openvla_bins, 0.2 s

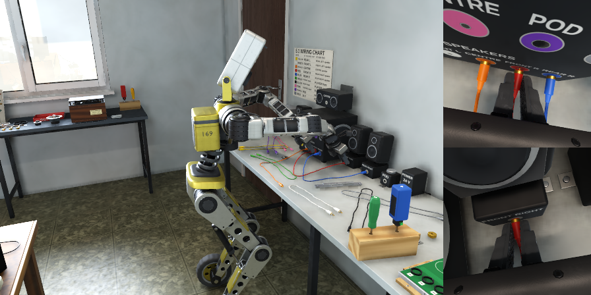R 628 69 1762, 56 71 43, 32 30 -90, 10. L 483 13 1864, 56 71 44, 33 30 -90, 10. Base. Camera 698, -4 -94 -33

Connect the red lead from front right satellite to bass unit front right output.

130 128 128 128 128 128 0 130 127 129 128 128 128 1 128 128 128
